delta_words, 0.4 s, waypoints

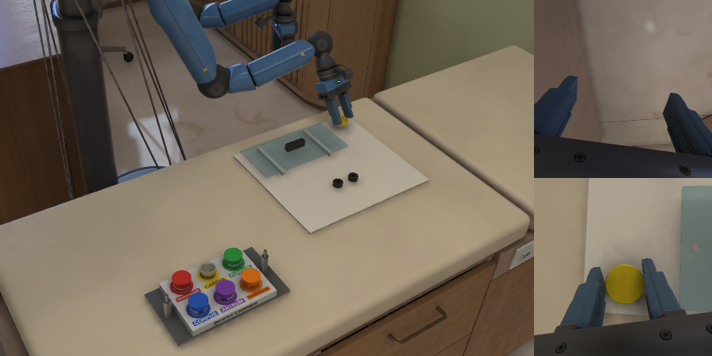R 264 1103 1635, 35 87 -36, -71 0 -70, 41. L 92 1109 2012, 0 100 0, -30 0 95, 94. Base. Camera 1925, 2 63 77, 100 -4 0

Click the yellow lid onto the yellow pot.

R left 54 up 27 near 133 cw 11 close 10 L right 0 B500500500
